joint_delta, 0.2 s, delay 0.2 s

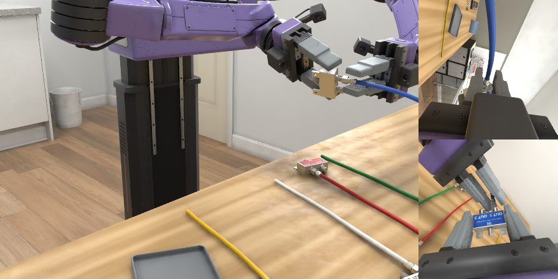R joints 83 24 83 117 -27 110 -4, 546 2 198, 94 2 -33, 31 -42 85, 54. L joints 93 37 63 80 42 -52 -12, 594 9 199, 13 -99 -5, 11 -4 99, 21. Torso joints 687. Camera 1106 -570 362, -81 49 -33, 52 85 -1

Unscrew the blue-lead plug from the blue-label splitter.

R279587845524823274741490 L336488635448609383341500 T497
